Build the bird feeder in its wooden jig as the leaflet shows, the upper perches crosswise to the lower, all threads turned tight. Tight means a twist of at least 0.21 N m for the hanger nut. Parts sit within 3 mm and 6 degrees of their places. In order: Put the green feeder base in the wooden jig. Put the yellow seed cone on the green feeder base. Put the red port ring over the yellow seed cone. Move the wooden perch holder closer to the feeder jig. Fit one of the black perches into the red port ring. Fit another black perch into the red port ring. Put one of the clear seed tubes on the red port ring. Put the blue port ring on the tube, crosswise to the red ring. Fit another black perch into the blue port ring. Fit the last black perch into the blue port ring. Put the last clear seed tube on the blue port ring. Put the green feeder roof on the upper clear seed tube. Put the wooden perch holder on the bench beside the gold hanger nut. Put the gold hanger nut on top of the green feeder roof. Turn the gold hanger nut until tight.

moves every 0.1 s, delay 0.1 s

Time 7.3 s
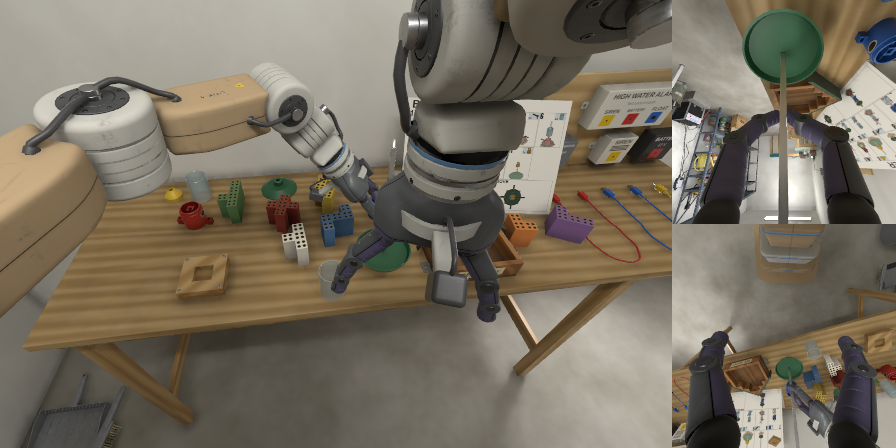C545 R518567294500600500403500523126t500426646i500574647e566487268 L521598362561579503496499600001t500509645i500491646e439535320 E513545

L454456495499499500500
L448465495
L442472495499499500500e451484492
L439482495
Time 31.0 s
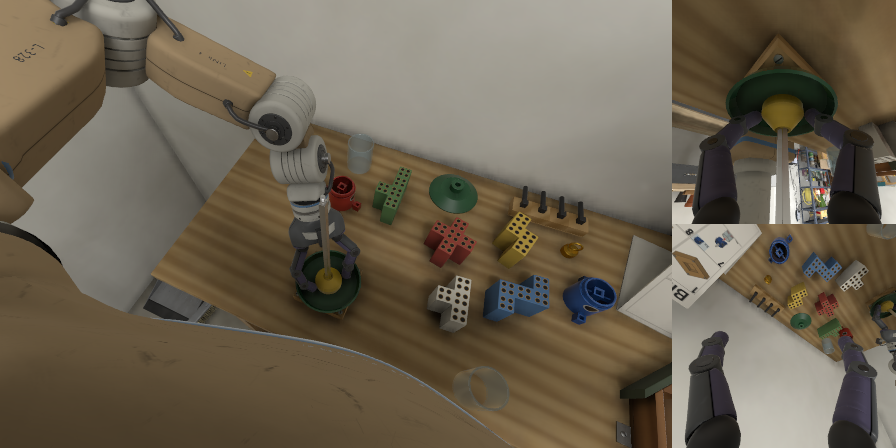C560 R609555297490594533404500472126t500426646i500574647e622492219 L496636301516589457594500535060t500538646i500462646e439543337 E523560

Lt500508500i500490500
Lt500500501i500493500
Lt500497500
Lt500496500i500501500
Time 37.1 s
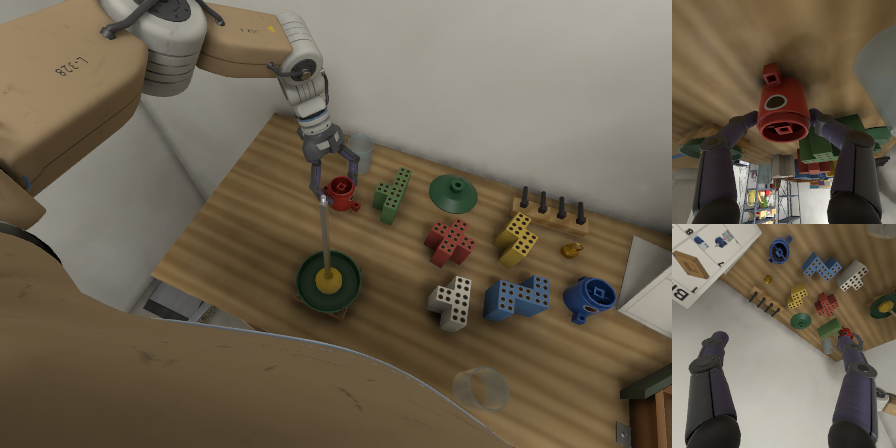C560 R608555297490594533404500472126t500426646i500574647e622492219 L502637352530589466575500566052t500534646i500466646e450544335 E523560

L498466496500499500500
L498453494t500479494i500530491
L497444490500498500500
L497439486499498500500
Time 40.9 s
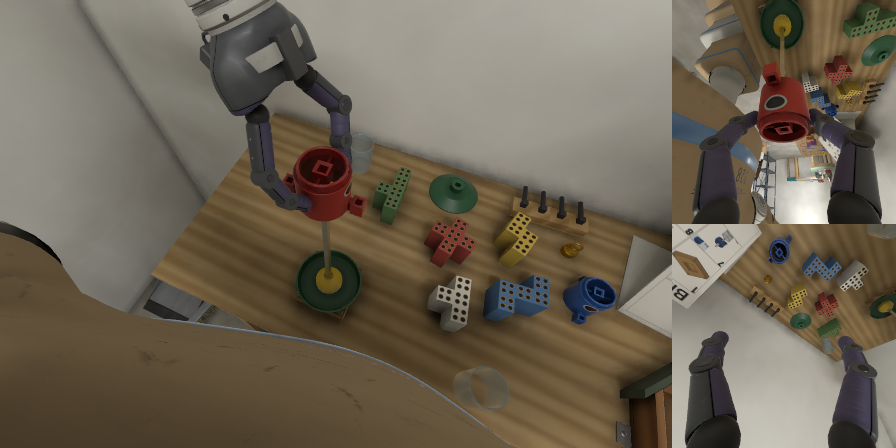C560 R609555297490594533404500472126t500426646i500574647e622492219 L496564302535590473560500580052t500534646i500466646e416506330 E523560

L499517499
L499514499
L499514499
L499518499
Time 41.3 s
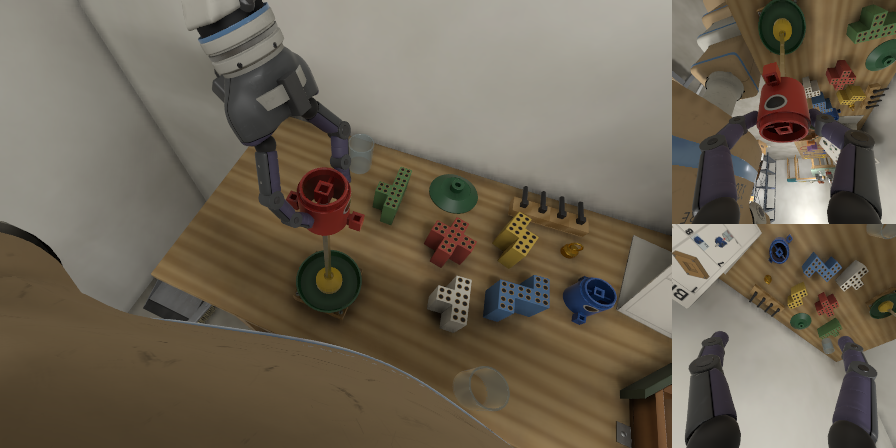C560 R609554297490594533404500472126t500426646i500574647e622492219 L496571302535590473560500580052t500534646i500466646e417510331 E523560

L499525500
L499536500e504519506
L499546499
L498552499
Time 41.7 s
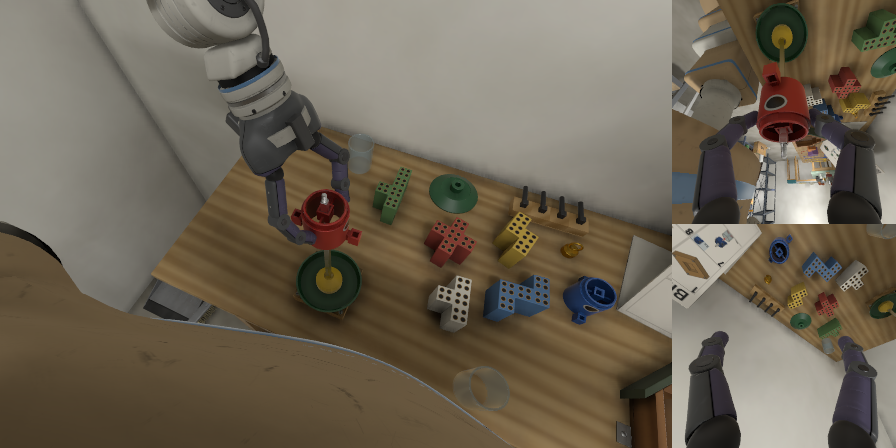C560 R609554297490594533404500472126t500426646i500574647e622492219 L496585302535590473560501580052t500534646i500466646e419518334 E523560

L498553499
L499553499
L499554499
L499553500e505536500
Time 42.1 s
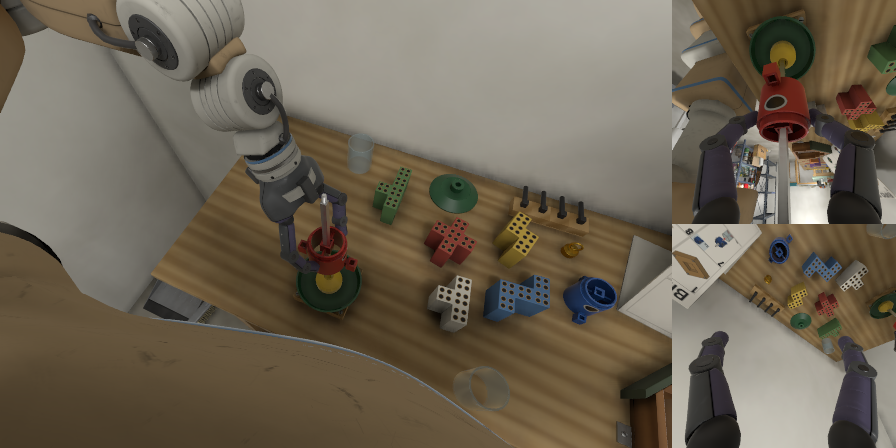C560 R609554297490594533404500472126t500426646i500574647e622492219 L496608302535590473560501580052t500534646i500466646e421533336 E523560

L498551500e504534498
L498542500e502528497
L499533499e502523497
L499521500e502513498
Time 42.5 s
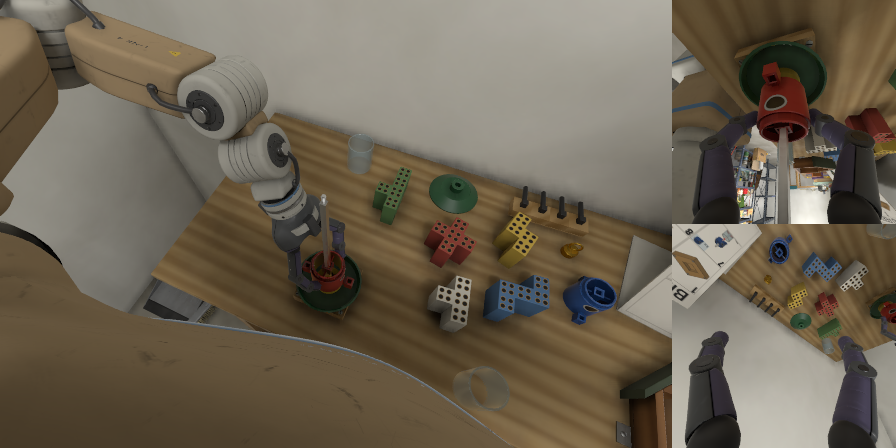C560 R609555297490594533404500472126t500426646i500574647e622492219 L496627302535590473560501580052t500534646i500466646e422545335 E523560

L499513500501500500500e501508499
L499505500
hold
Li500532491
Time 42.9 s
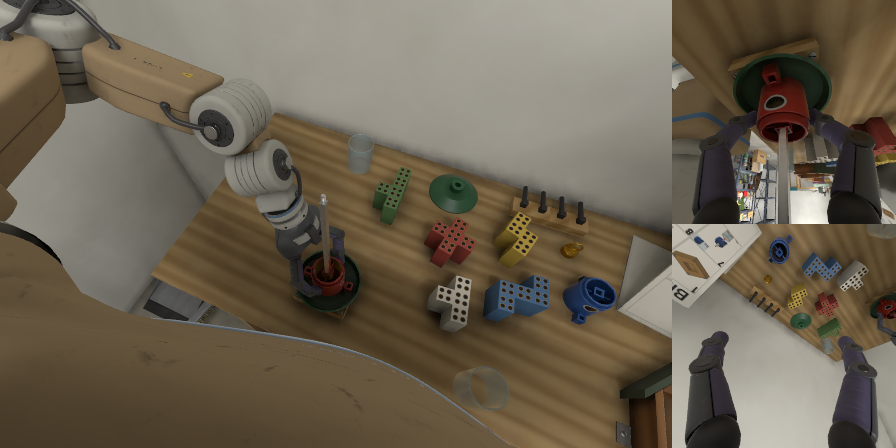C560 R609555297490594533404500472126t500426646i500574647e622492219 L496630302535590474560500580051t500534645i500466646e422548335 E523560

hold
R499497499t500505500i500494500 Lt500483496i500525494
R499491499t500512500i500488500 Lt500494499i500509499
R499482499t500512500i500489500 Lt500501500i500499500
R499469499t500510499i500490499 Lt500503500i500497500
R498460499t500507500i500489500 Lt500505500i500496500
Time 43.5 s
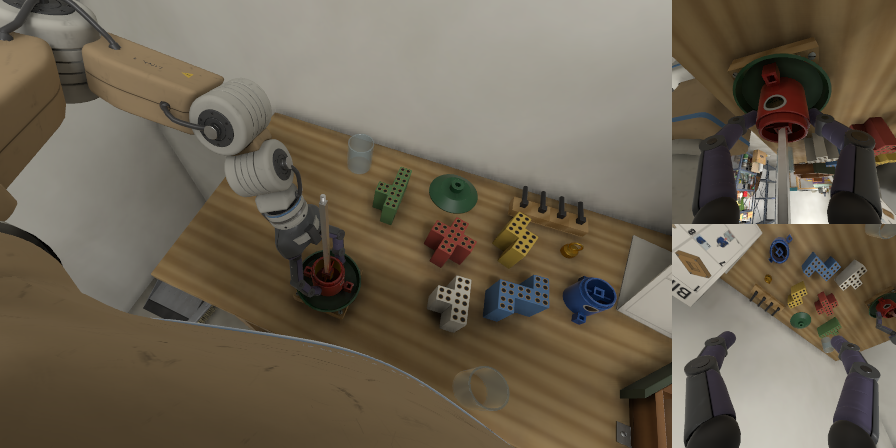C560 R609550297490594533404500472108t500438646i500562647e620489219 L495630302535590474560500580055t500535646i500463646e422548335 E523560

R498464499t500505500i500489500 Lt500511500i500491500
R498475499t500505500i500488500 L499498499
R499486499t500506500i500489500 L497492501t500506500i500495500
Rt500507500i500489500 L494485503
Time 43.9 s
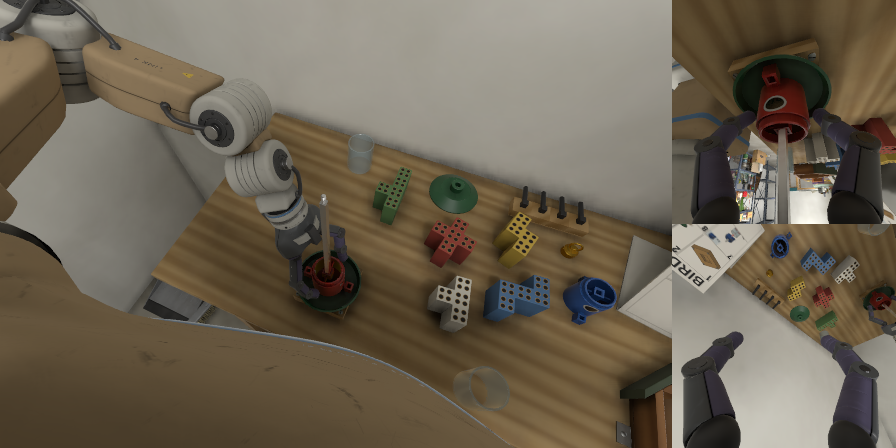C560 R609537297490594533404500472087t500445646i500549647e615484220 L495630302535590474560500580073t500545646i500456647e422547335 E523560

Rt500508500i500488500 L489474507500499500500
Rt500508500i500489500 L485465512500497500500
Rt500508500i500495500 L481460522501489501500
Rt500508500i500496500 L478460531501482501500
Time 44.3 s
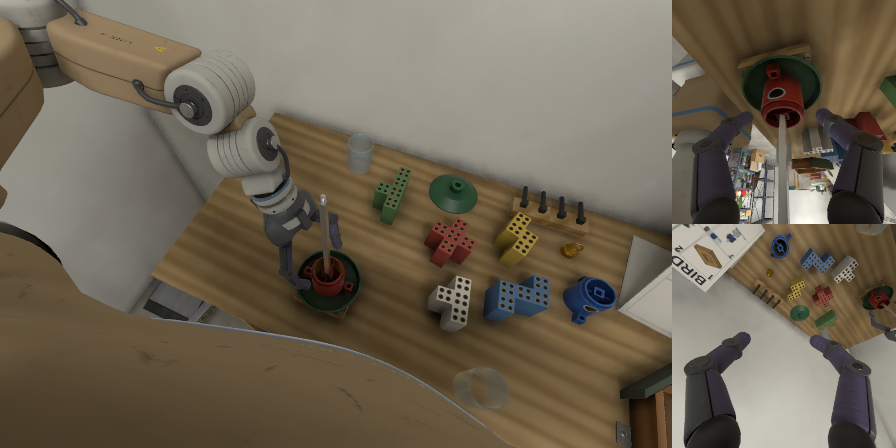C560 R609537297490594533404500472065t500455646i500536647e615484220 L491619306536590475557500582074t500546646i500455647e413538334 E523560

Rt500508500 L478463538501475502500
Rt500502500i500494499 L478465544501469503500
Rt500509498i500483496 L479470546500466504500
Rt500503499i500496499 L480472548500465503500e484482491
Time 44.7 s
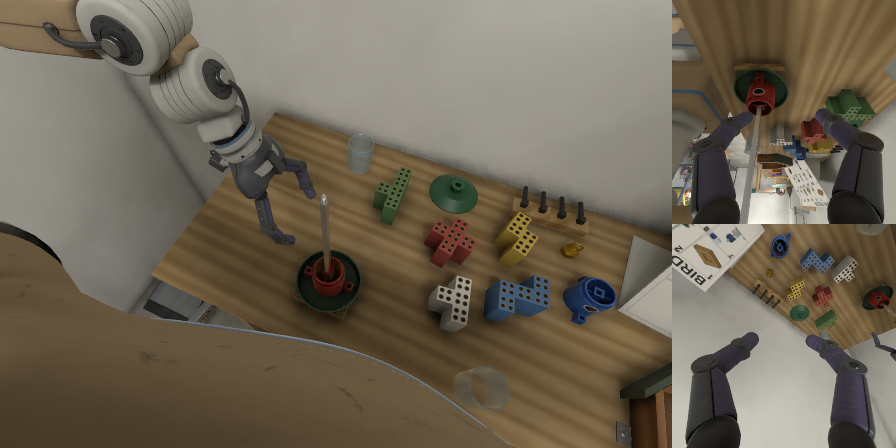C560 R609537297490594533404500472053t500462646i500531646e615484220 L482604324540591492522499598074t500546646i500455647e401530329 E523560

Rt500512498i500489497 L480474551500465503500e491482493
Rt500500501i500509502 L480476551500467504500
L481478548500471504500
L484479543500477503500
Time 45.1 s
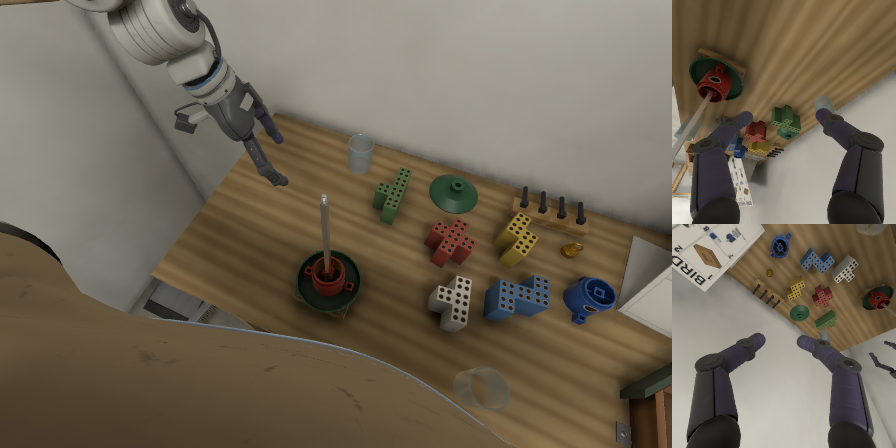C560 R609537297490594533404500472040t500469645i500526645e615483220 L474594345535593509474500597074t500546646i500455647e398523327 E523560

L488485531500485502500
L493490519501492501500
L496494509e504495501
L499497502501499500500e502494500
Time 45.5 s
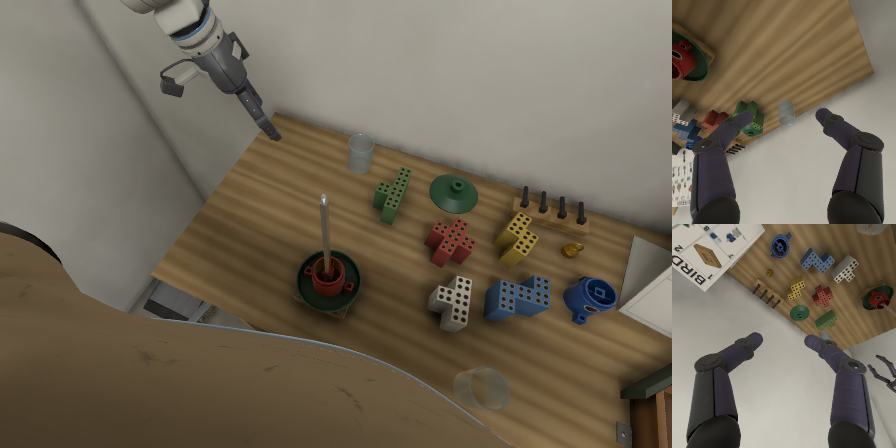C560 R609537297490594533404500472049t500467646i500532647e615483220 L470589357531594515456500590074t500546646i500455647e399521327 E523560

L500499499e503498501
hold
hold
hold
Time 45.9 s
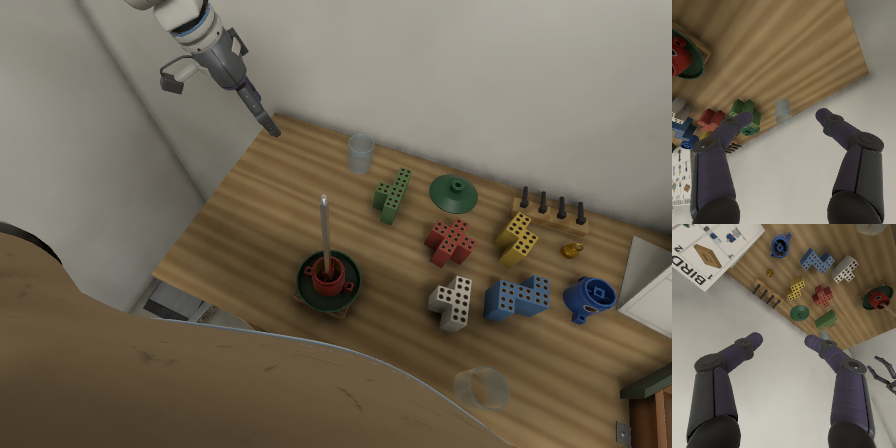C560 R609537297490594533404500472049t500467646i500532647e615484220 L470589358531594516456500590074t500546646i500455647e399521327 E523560

hold
R500498498
R500498497
hold
hold
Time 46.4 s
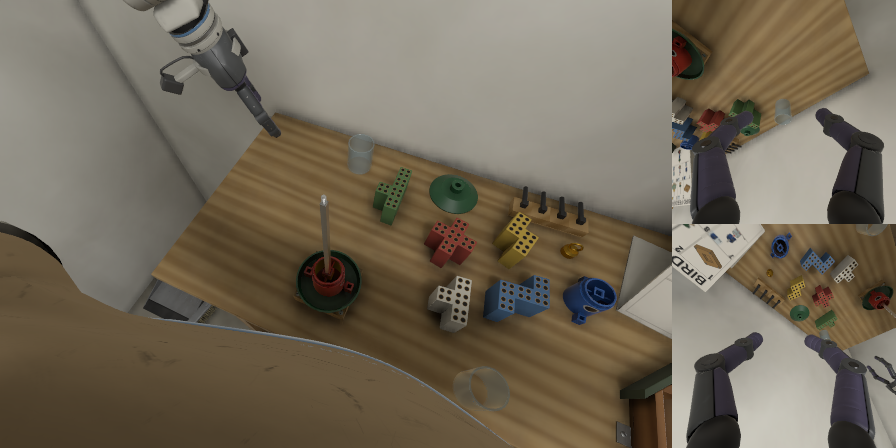C560 R609537297490594533404500472049t500467646i500532647e615484220 L470589358531594516456500590074t500546646i500455647e399521327 E523560

hold
B500501505
B499504518
B497509536
B495512551
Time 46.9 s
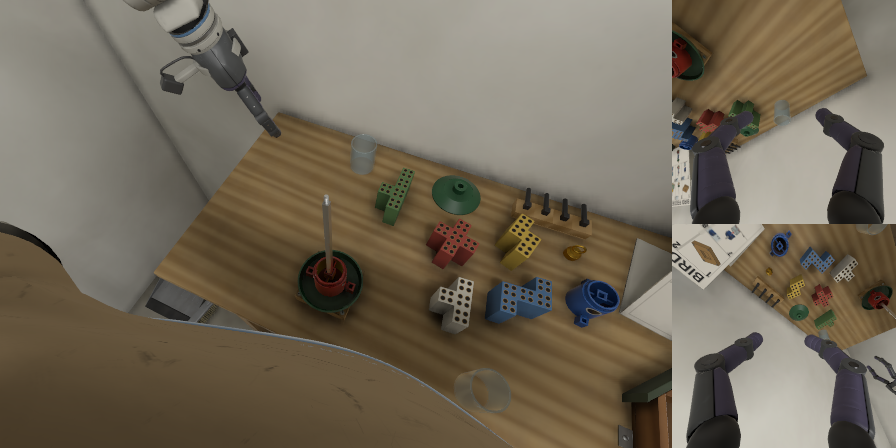C560 R609537297490594533404500472049t500467646i500532647e614484222 L470589358531594516456499590074t500546646i500455647e396521325 E523560

B495514560
B495514562
B495513556
B496510542
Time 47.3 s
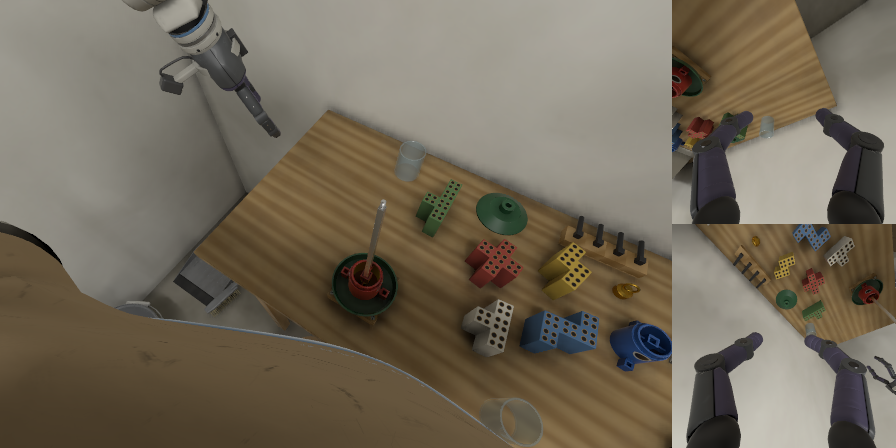C560 R609537297490594533404500472049t500467646i500532647e615484222 L470589358531594516456500590074t500546646i500455647e397521325 E523560

B498505523
B500503514
B500505522
R500499499 B500510539
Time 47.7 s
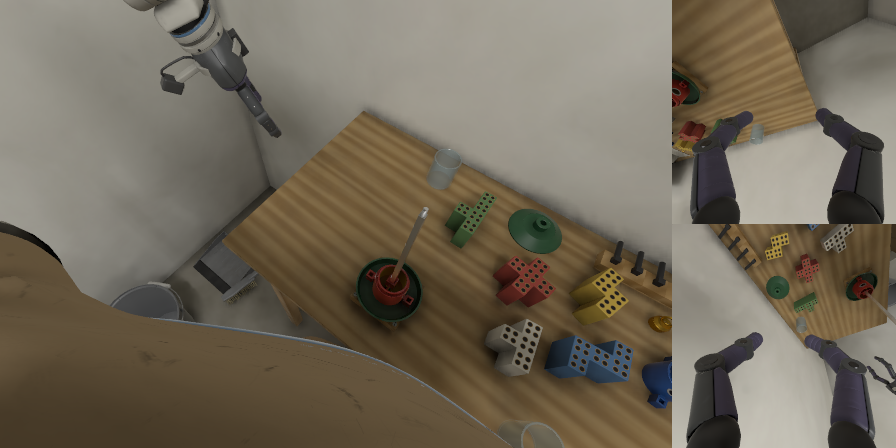C560 R609537297490594533404500472049t500467646i500532647e615484222 L470589358531594516456499590074t500546646i500455647e398521326 E523560

B499514554
B499516562
B498515561
B499513554
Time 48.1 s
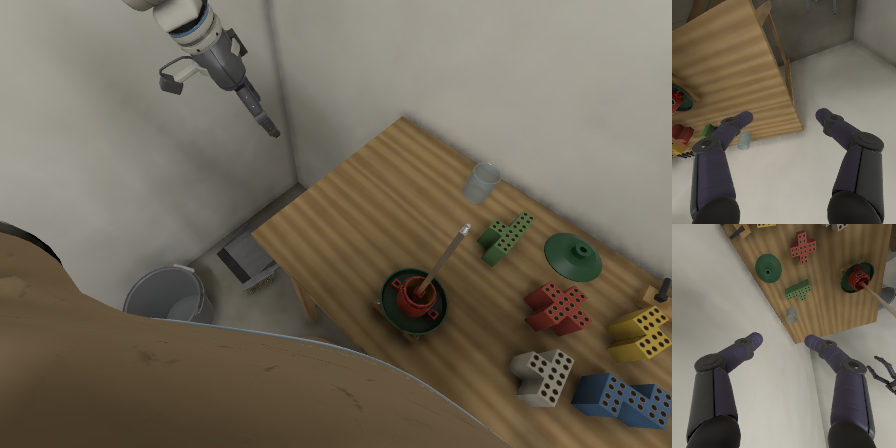C560 R608537297490594533404500472049t500467646i500532647e615483222 L470589358531594516456500590074t500546646i500455647e396521324 E523560

B499509537
B500505519
hold
hold
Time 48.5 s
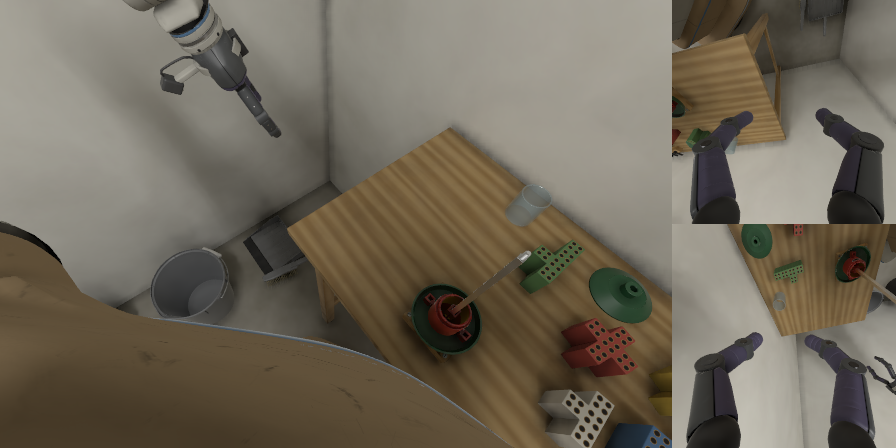C560 R609537296491594533404500472049t500467646i500532647e616484220 L470589358531594516456500590074t500546646i500455647e400521327 E523560

hold
hold
R501506497500501500500
R505514495500503500500e505504494
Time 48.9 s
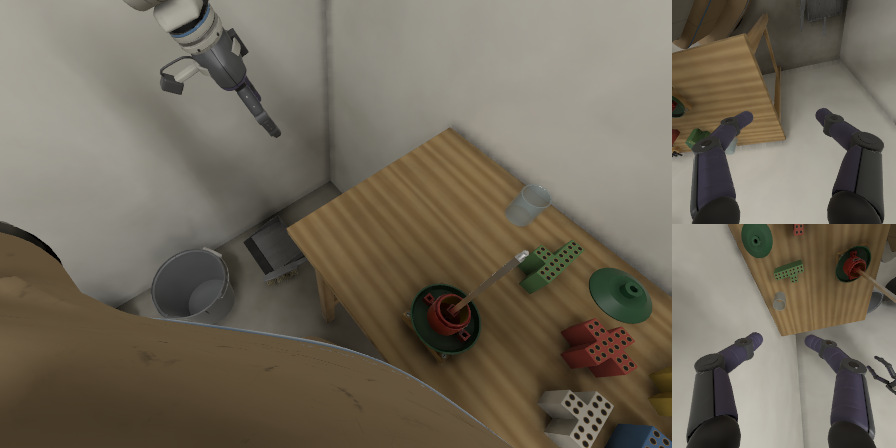C560 R609537297490594533404500472049t500467646i500532647e616484219 L470589358531594516456500590074t500546646i500455647e399521327 E523560

R511523491500508500500e509508491
R517528487500514500500
R525536483499524500500
R530541480499533500500
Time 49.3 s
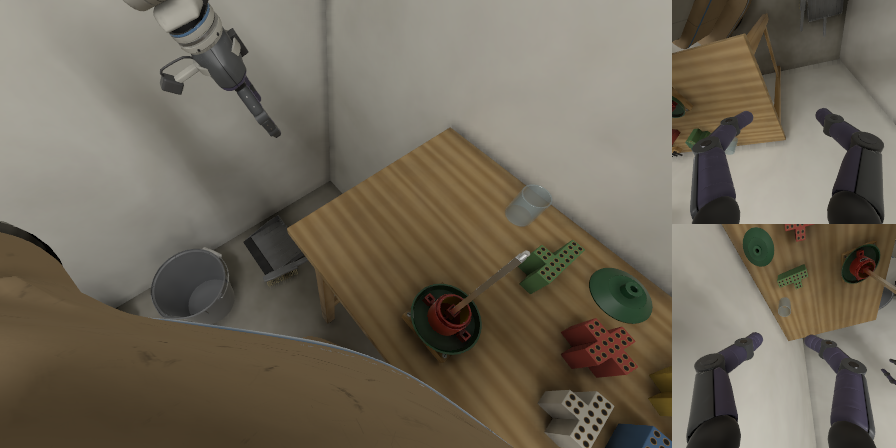C560 R614547293495594534401500486049t500467646i500532647e621490214 L470589358531594516456500590074t500546646i500455647e399521327 E523560

R533545478499541500500
R533544478499546500500e511517498
R532543479498549501500
R530541480498550501500
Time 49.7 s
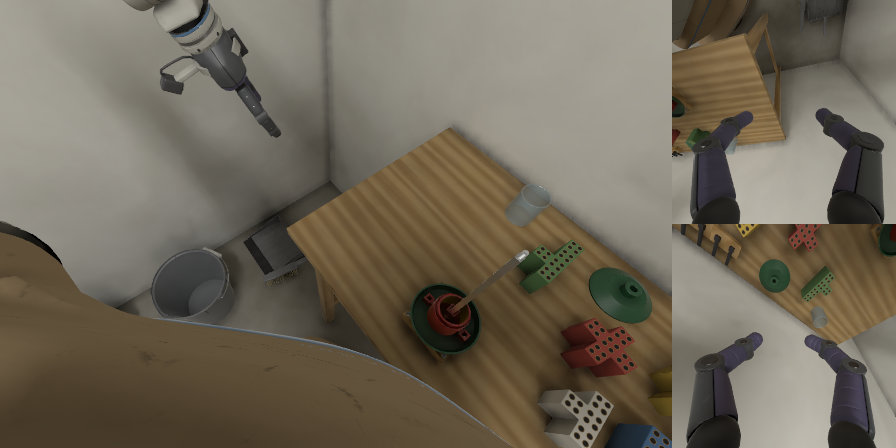C560 R628566285514595529410500544049t500467646i500532647e627498212 L470589358531594516456500590074t500546646i500455647e399521327 E523560

R529541481498550501500
R529539482499549501500
R529539482500549501500e502513521
R529540481500550501500e502515522
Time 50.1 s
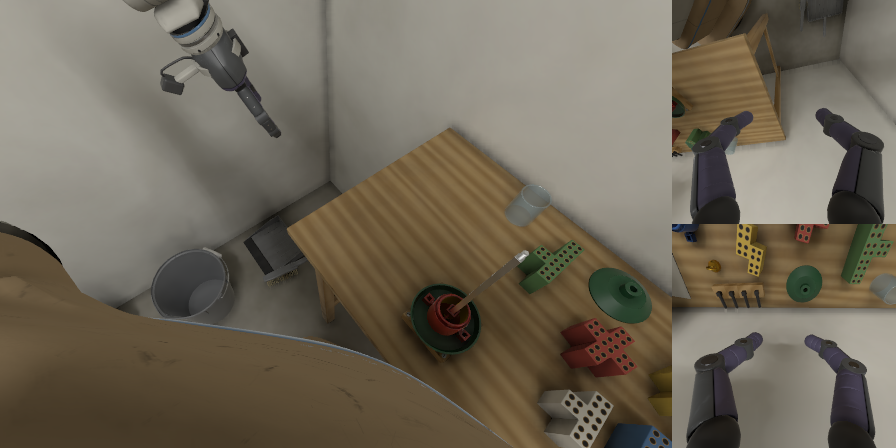C560 R641584277526596512460500592049t500467646i500532647e629504219 L470589358531594516456500590074t500546646i500455647e399521327 E523560

R529541482500549501500e503521523
R529543482501549502500
R530547481501548502500
R531549480501547501500
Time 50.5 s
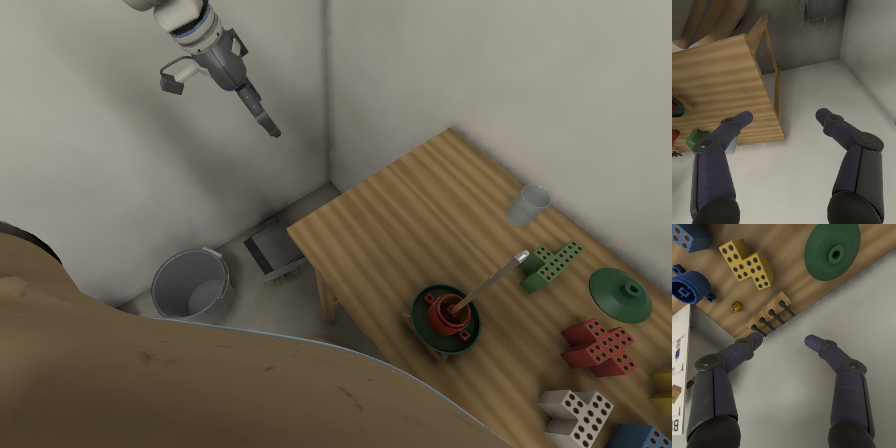C560 R653602269525597492529500596049t500467646i500532647e631514227 L470589358531594516456500590074t500546646i500455647e399521327 E523560

R529548481501540501500
R525545482502533500500
R517533487502522500500
R509520493501512500500e500523508
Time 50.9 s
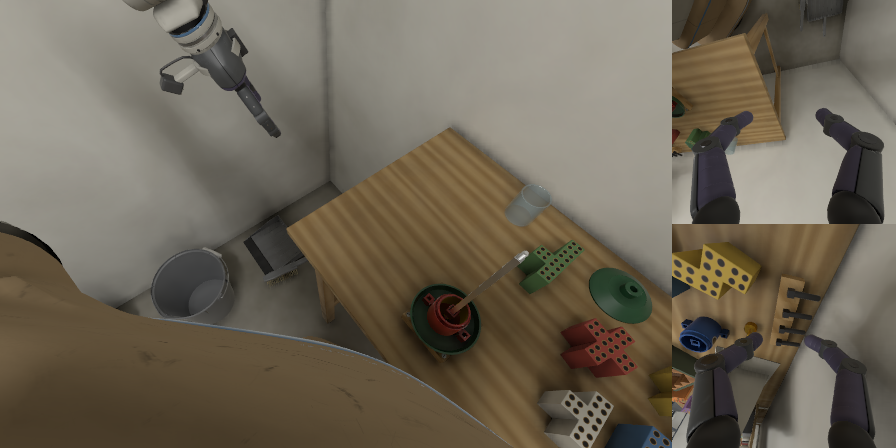C560 R664621260516597481574500567049t500467646i500532647e631527232 L470589358531594516456499590074t500546646i500455647e398521327 E523560

R503509497501505500500
hold
hold
hold
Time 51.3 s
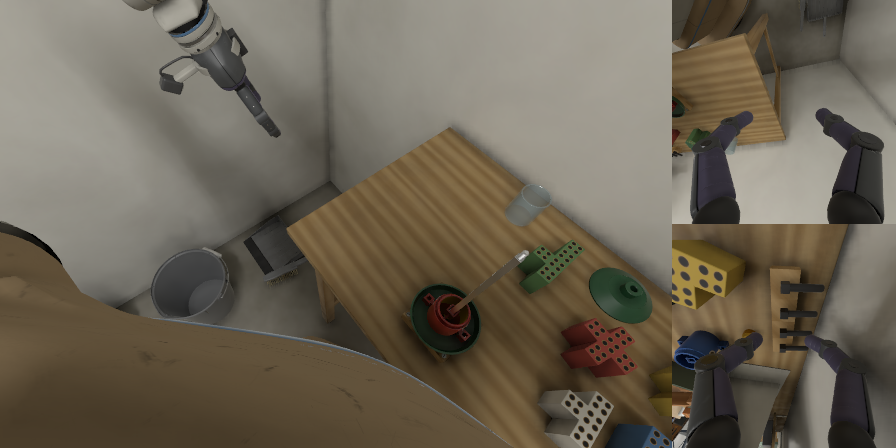C560 R666625259515597481579500561049t500467646i500532647e631531232 L470589358531594516456499590074t500546646i500455647e399521327 E523560

hold
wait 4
R498498500
hold
hold
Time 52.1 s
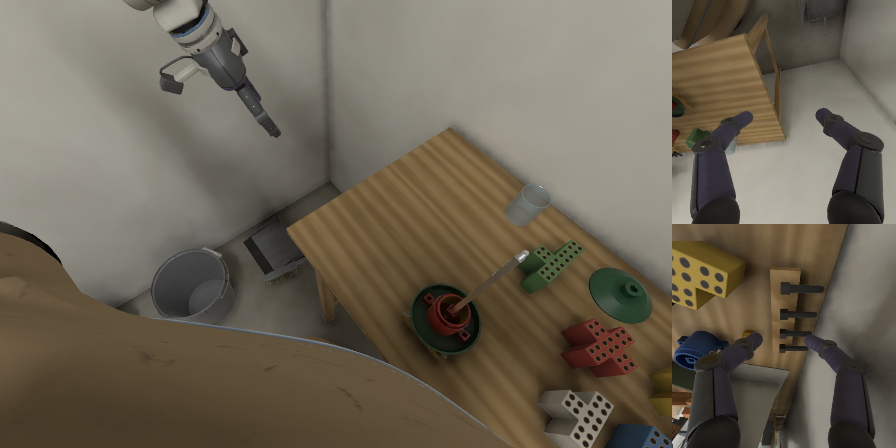C560 R666625260515597481579500562049t500467646i500532647e631531233 L470589358531594516456500590074t500546646i500455647e399521327 E523560

hold
R500505498
R501511496
R501519494
R502523493500500499500
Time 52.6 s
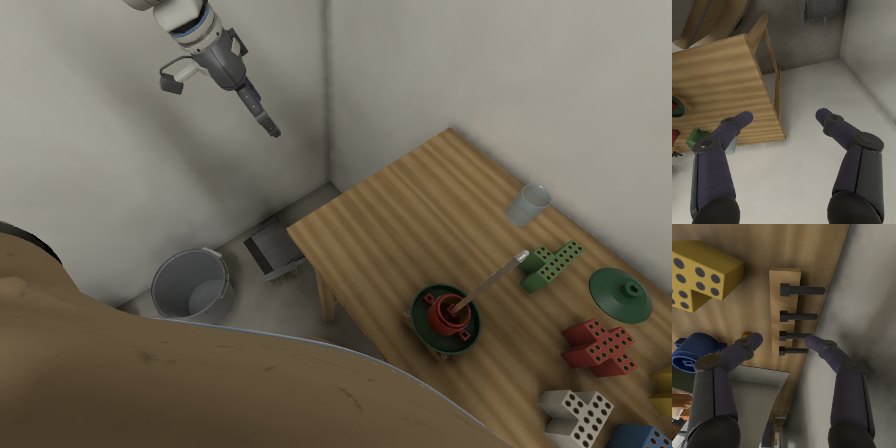C560 R666628259515597481579500562049t500467646i500532647e631533233 L470589358531594516456500590074t500546646i500455647e399521327 E523560

R503525493
R503523494
R502519495500500500500
R501513496
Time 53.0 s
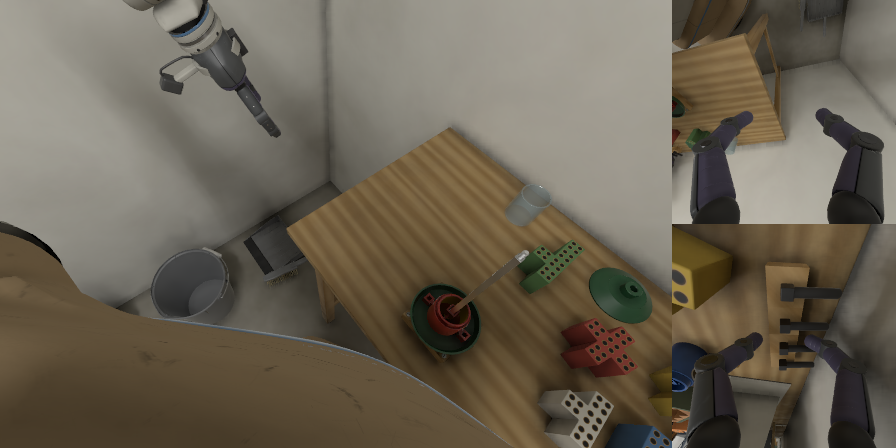C560 R667639257515597481579500562049t500467646i500532647e630540235 L470589358531594516456500590074t500546646i500455647e399521327 E523560

R500507497
hold
hold
Rt500506500i500494500
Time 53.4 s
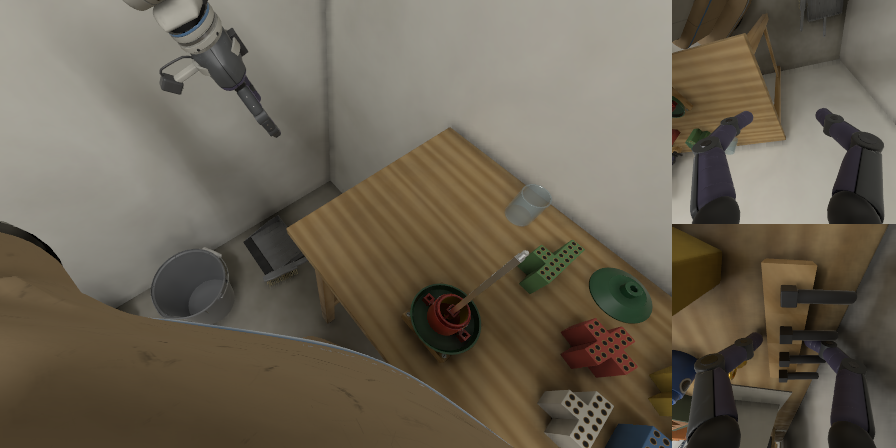C560 R668642256515597481579500562049t500467646i500532647e630542235 L470589358531594516456500590074t500546646i500455647e399521327 E523560

Rt500502500i500497500
Rt500508498i500488497
Rt500505500i500495500
Ri500496500
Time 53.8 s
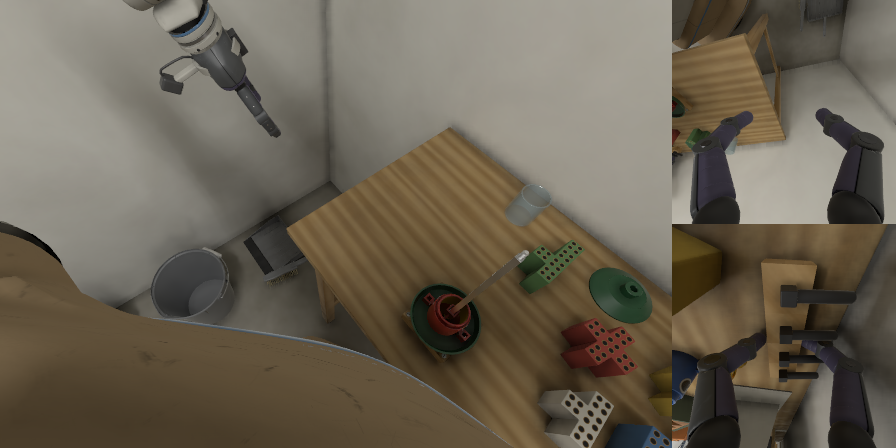C560 R668642256515597481579500562036t500473645i500525645e630542235 L470589358531594516456500590074t500546646i500455647e399521327 E523560

Rt500502500i500497500
Rt500509497i500485495
Rt500516494i500475490
Rt500518493i500473489
Rt500519493i500473489
R499498499t500519494
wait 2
R499490499
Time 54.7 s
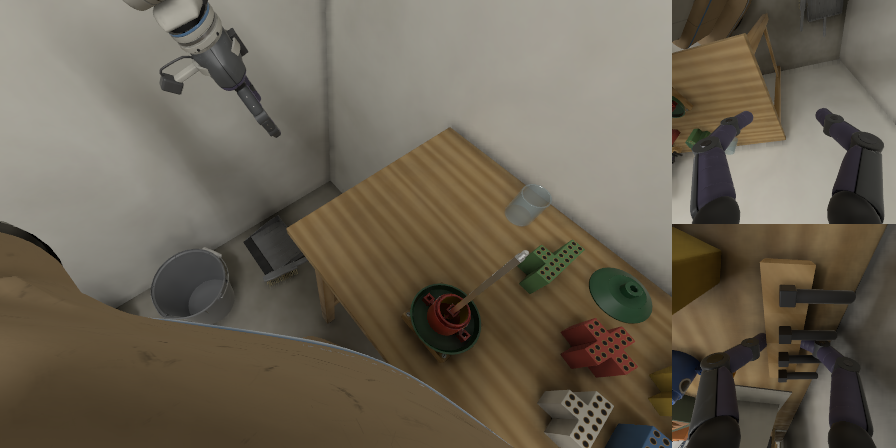C560 R668642256515597481579500562032t500475645i500524645e630542235 L470589358531594516456500590074t500546646i500455647e399521327 E523560

R499481499
R498471499
R496463501500498500500
R490456504500492500500
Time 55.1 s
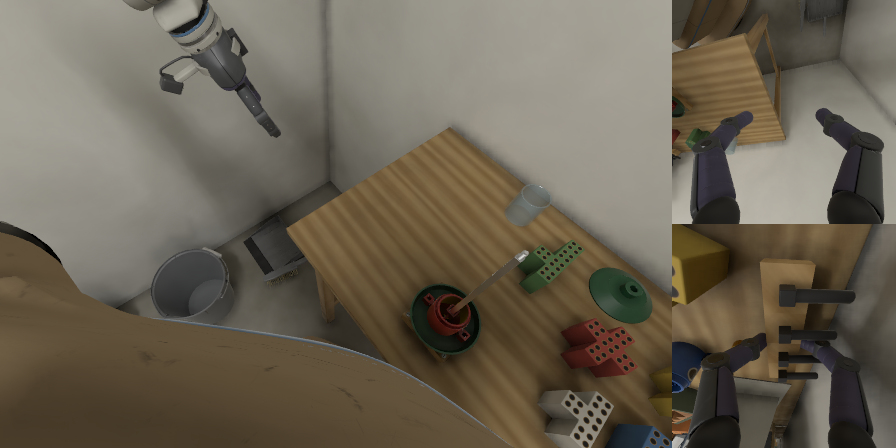C560 R668634256515597481579499562032t500475645i500524645e632535231 L470589358531594516456500590074t500546646i500455647e398521327 E523560

R483452507500486500500
R475451510499481500500
R468453512499477500500
R463459513499475500500e498474494
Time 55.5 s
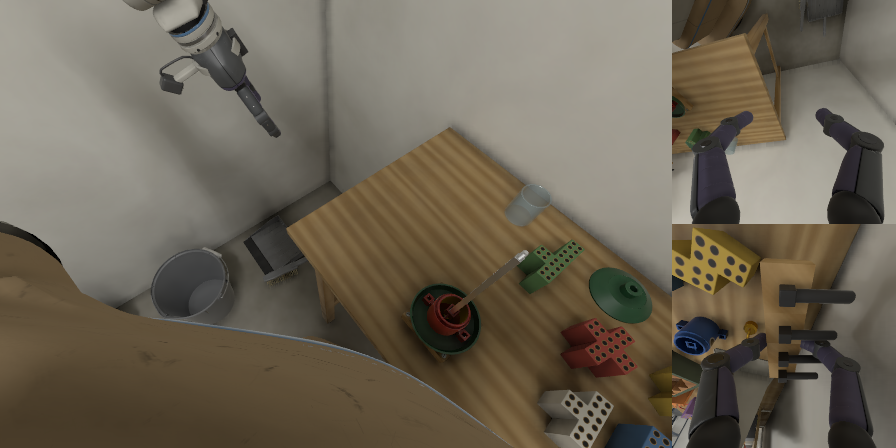C560 R660615260519597485563499577032t500475645i500524645e633524224 L470589358531594516456500590074t500546646i500455647e399521327 E523560

R460463514499473500500e495471499
R456468515499470501500e492470505
R452472516499468501500e491472506
R450476517499467501500e489473510
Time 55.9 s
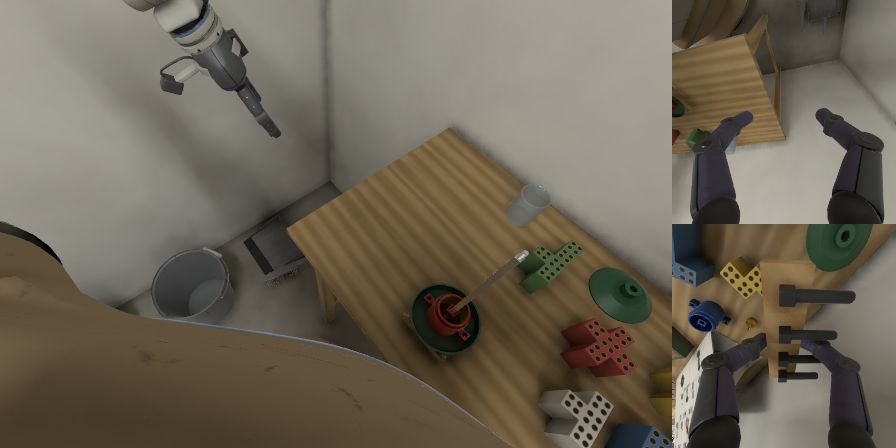C560 R644601267524597494528499596032t500475645i500523645e631512223 L470589358531594516456500590074t500546646i500455647e399521327 E523560

R449480517499466501500e488478514
R448484519499464501500e488482517
R448488520499463501500e488487519
R448492521499462501500e487489522
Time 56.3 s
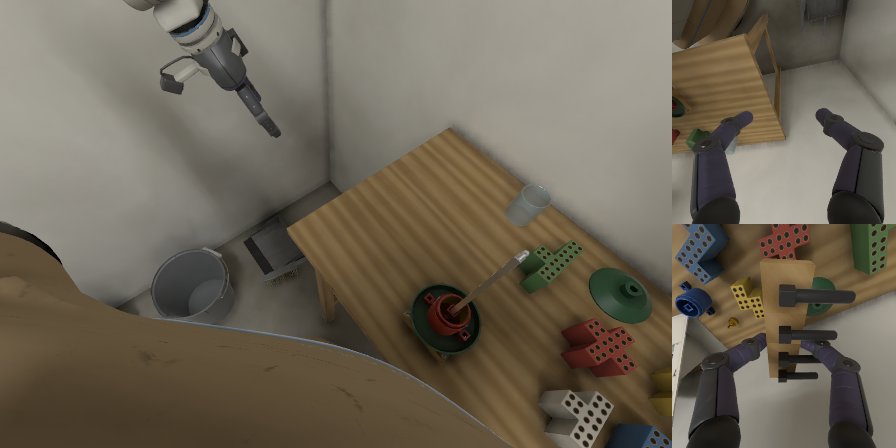C560 R625594275525597505480500598032t500475645i500523645e627504229 L470589358531594516456500590074t500546646i500455647e399521327 E523560

R448495522500461501500e485491524
R448499524500461501500
R450503525500462501500
R451506526500462501500
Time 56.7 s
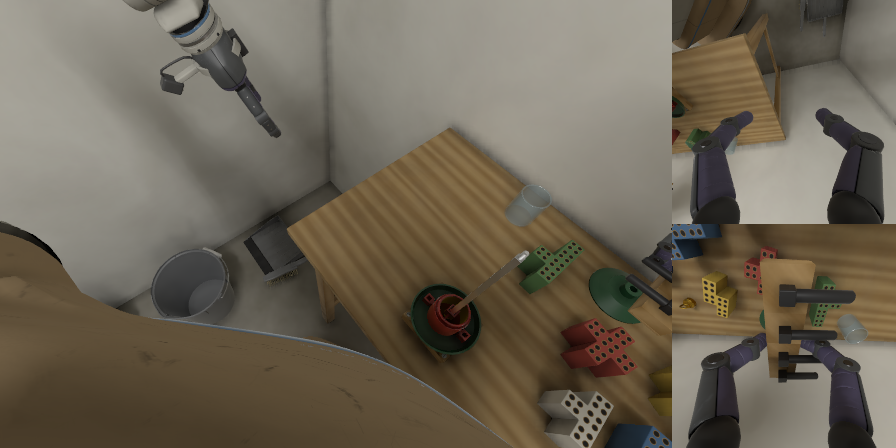C560 R604593286519597517431501573032t500475645i500524645e621501239 L470589358531594516456500590074t500546646i500455647e399521327 E523560

R453509527500462501500
R456513528500463501500
R458517530500464501500
R462521531500466501500
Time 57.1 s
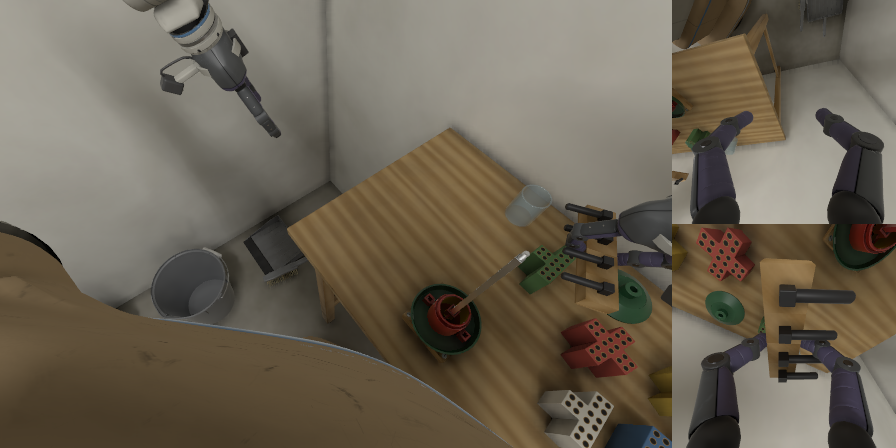C560 R585598298507597523404501527032t500475645i500524645e614506252 L470589358531594516456500590074t500546646i500455647e399521327 E523560

R466525533501467501500
R470529535501468500500
R476533536501469500500
R483535536501472500500
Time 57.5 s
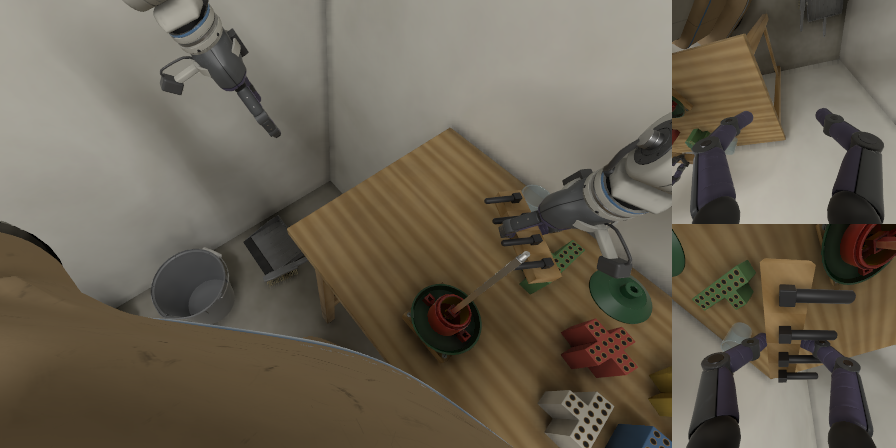C560 R571609312496597523402501481032t500475645i500524645e606515264 L470589358531594516456500590074t500546646i500455647e399521326 E523560

R489538536501474501500e475530523
R495539535501477501500 L501498498
R501539533501480500500
R504538525501486500500e477540512
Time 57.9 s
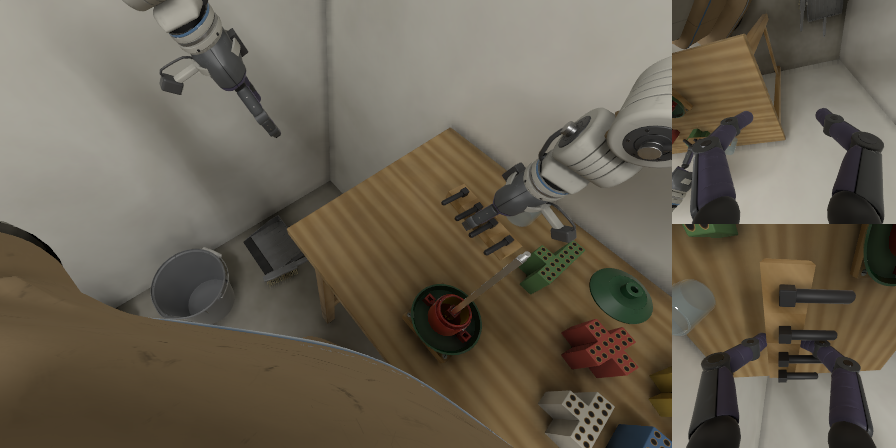C560 R566625327487597520415500447032t500475645i500524645e595528272 L470589357531594516456500590074t500546646i500455647e399520326 E523560

R505534515501492500500e483539507
R504529506e488534503
R503522501
R502515498
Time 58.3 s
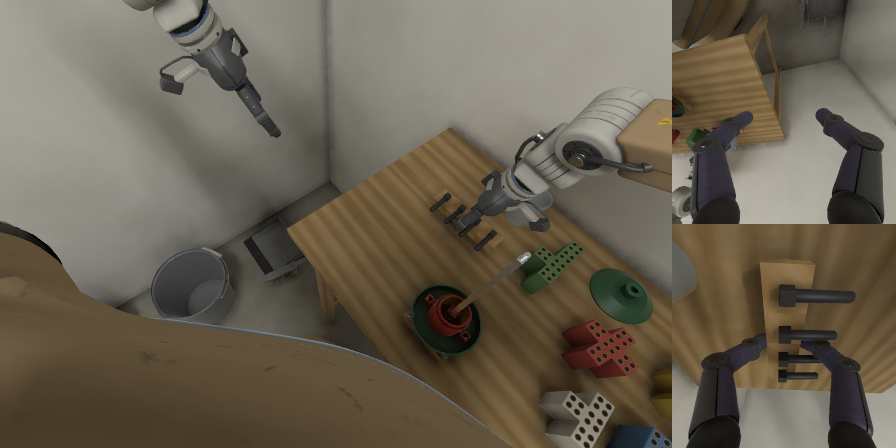C560 R567639333485597518421499438032t500475645i500524645e590541274 L470589357531594516456500590074t500546646i500455647e399520326 E523560

R502509498
R501504498
hold
hold
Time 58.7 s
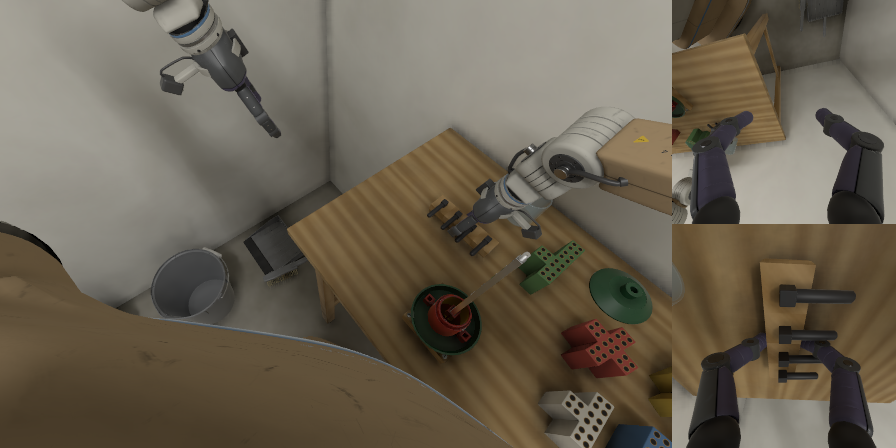C560 R567642334485597519421500439032t500475645i500524645e589543274 L470589357531594516456500590074t500546646i500455647e399521326 E523560

Rt500510497i500486496
Rt500501500i500499500
Rt500498500i500502500
Rt500496500i500504500
Rt500493500i500506500
Rt500493500i500507500
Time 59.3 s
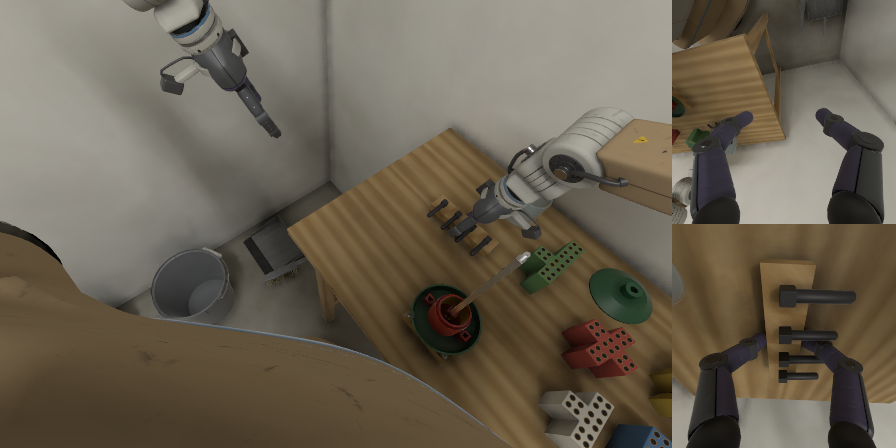C560 R567643334485597519421500439041t500471646i500528646e589543274 L470590357531594516456500590074t500546646i500455647e399521326 E523560

Rt500496501i500505501
hold
R501494497
R503485496
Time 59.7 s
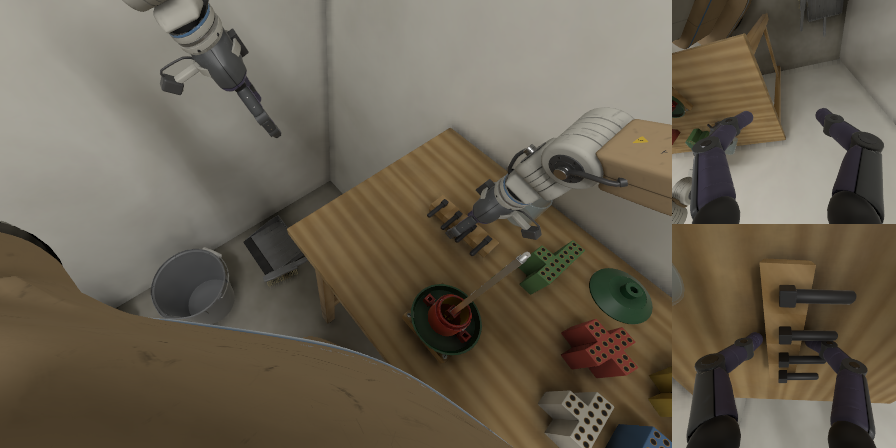C560 R567642333485597519421500439050t500466646i500533647e590543274 L470589357531594516456500590074t500546646i500455647e399521326 E523560

R504475494500501500500
R505468492500503500500
R504470491500512500500t500513500i500488500
R502478493499525500500
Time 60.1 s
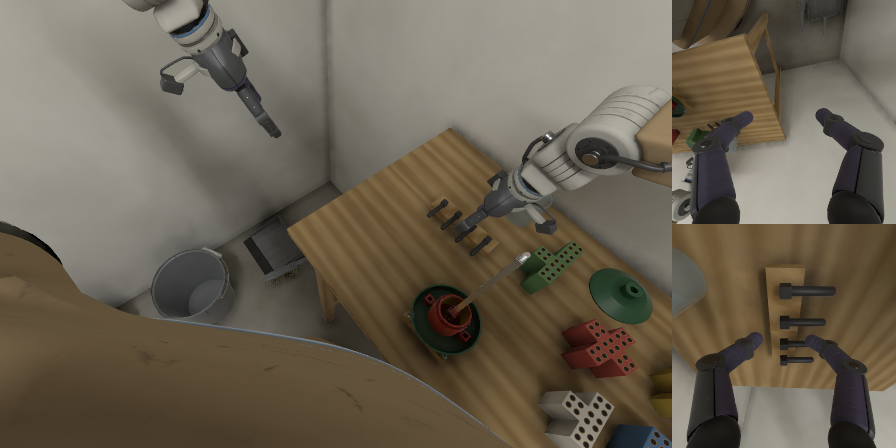C560 R569631331487597520417500444045t500469647i500531647e596535272 L470589357531594516456500590074t500546646i500455647e399521326 E523560

R499484495498539500500t500512499i500488500
R498488495498547499500i500494500
R497489495498552499500t500504499i500497499
R497489495499554500500t500508497i500490496e479501509
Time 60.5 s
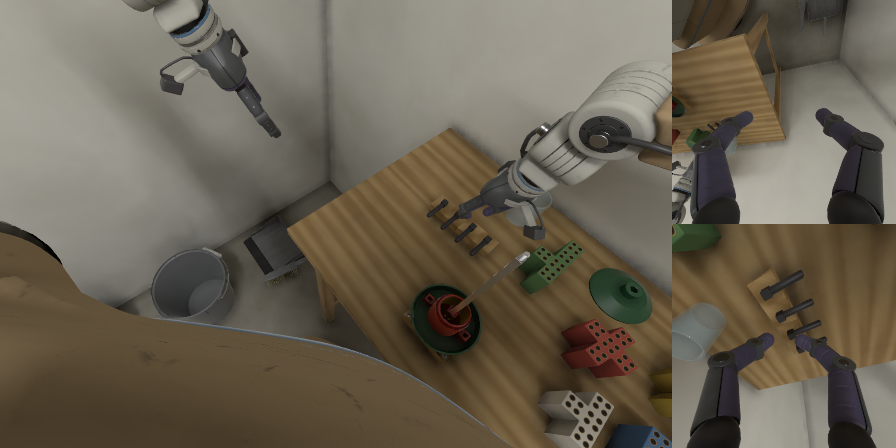C560 R569626330501598522400501504022t500481646i500520647e594535273 L470589357531594516456500590074t500546646i500455647e399521326 E523560

R497488495499554501500t500500501i500499500
R497488495499552501500t500498501
R498490494498543501500e473494510
R498493495499531500500e477491507
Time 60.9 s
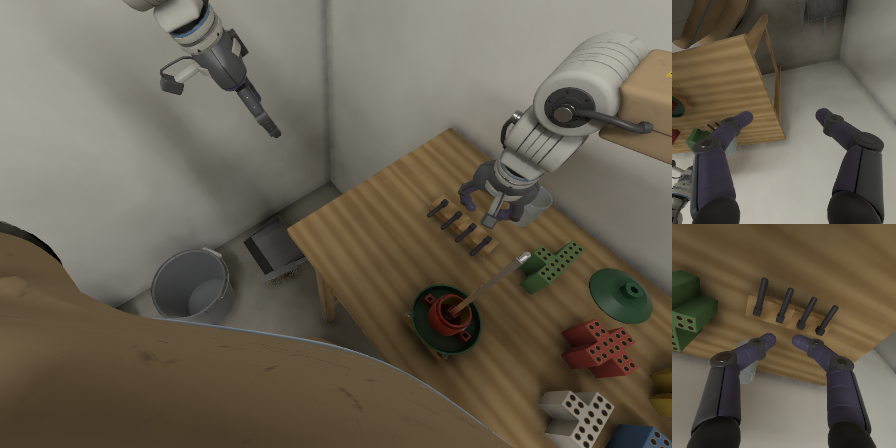C560 R568622328513598514427500568020t500482646i500518646e585534277 L470589357531594516456500590074t500546646i500455647e399521326 E523560

R499495497500518500500t500499500e485492505
R500497497e493497503
Re497499501
R501499497500500500500
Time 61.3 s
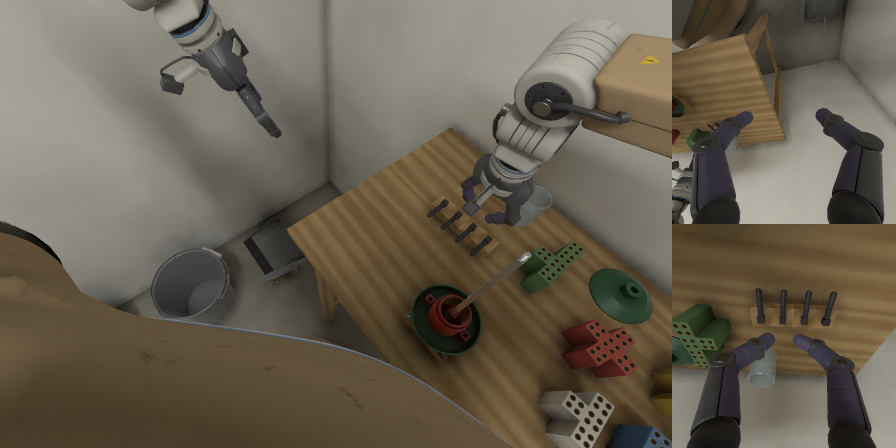C560 R567621328515598512439500579021t500481646i500519647e582531277 L470590357531594516456500590074t500546646i500455647e399521326 E523560

hold
hold
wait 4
R502499497
hold
